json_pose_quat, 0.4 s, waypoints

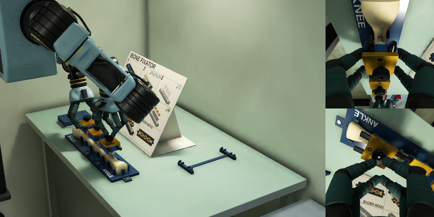R 314 -10 120, 6 3 -100, -48 88 0, 8, tips 16 -13 129, 19 11 129, -19 4 127, -19 -6 128. L 297 170 85, 1 -34 -94, 100 1 1, 47, tips 19 33 131, 19 -30 131, -19 -31 131, -19 32 131. Base. Camera -315 -1367 795, 48 79 -37, 85 -52 0
{"right": {"position": [0.314, -0.010, 0.120], "rotation": [0.035, -0.249, 0.968, 0.008], "gripper": 0.008, "thumb": [0.016, -0.013, 0.129], "index": [0.019, 0.011, 0.129], "middle": [-0.019, 0.004, 0.127], "ring": [-0.019, -0.006, 0.128]}, "left": {"position": [0.297, 0.170, 0.085], "rotation": [0.125, 0.695, 0.698, -0.119], "gripper": 0.047, "thumb": [0.019, 0.033, 0.131], "index": [0.019, -0.030, 0.131], "middle": [-0.019, -0.031, 0.131], "ring": [-0.019, 0.032, 0.131]}, "base": [0.000, 0.000, 0.000]}

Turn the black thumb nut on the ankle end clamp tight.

{"right": {"position": [0.315, -0.013, 0.120], "rotation": [0.041, -0.240, 0.970, 0.008], "gripper": 0.000, "thumb": [0.019, 0.009, 0.118], "index": [0.019, -0.021, 0.109], "middle": [-0.019, -0.020, 0.111], "ring": [-0.019, 0.019, 0.111]}, "left": {"position": [0.295, 0.170, 0.086], "rotation": [0.124, 0.694, 0.699, -0.119], "gripper": 0.031, "thumb": [0.019, 0.022, 0.129], "index": [0.019, -0.016, 0.127], "middle": [-0.019, -0.014, 0.127], "ring": [-0.019, 0.015, 0.127]}}
